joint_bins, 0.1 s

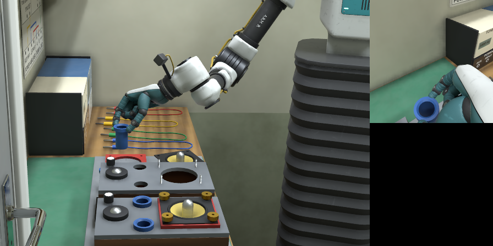R joints 4 30 90 -22 -84 134, 432 -564 191, 57 -32 -76, -49 -87 0, 23, tips 15 20 124, 14 71 125, 7 45 63, -10 43 56, -22 42 51. Torso joints 452. Base. Camera 1743 -95 697, -92 -21 -34, -24 97 4

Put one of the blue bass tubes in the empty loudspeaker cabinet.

138 115 120 115 127 127 20 128 128 128 128 128 128 128 128 128 128 128 128 128 128 128 128 128 128 128
